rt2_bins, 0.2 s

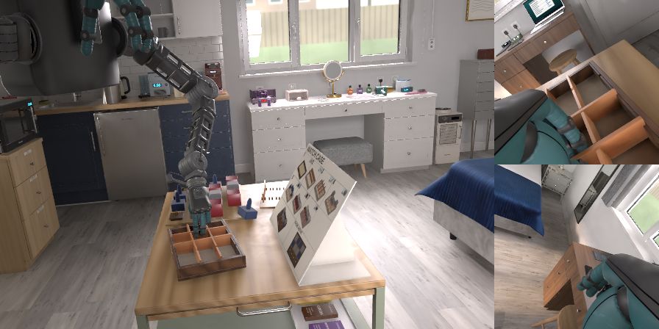R 598 -448 606, 0 0 -100, 100 0 0, 96, tips 15 -12 123, 21 106 124, 4 106 125, -13 107 122. L 372 51 44, 1 -7 -100, -66 75 -6, 1, tips 15 -38 124, 24 -53 126, 6 -54 125, -10 -43 56. Base. Camera 1032 -936 590, -42 87 -28, 91 41 -7

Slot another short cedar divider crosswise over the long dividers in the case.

0 128 128 128 128 128 128 0 128 128 128 128 128 128 128 128 128 128 128 128 128 128 128 128 128 128 255 127 132 129 128 126 129 128 126 129 128 128 128 128 128 128
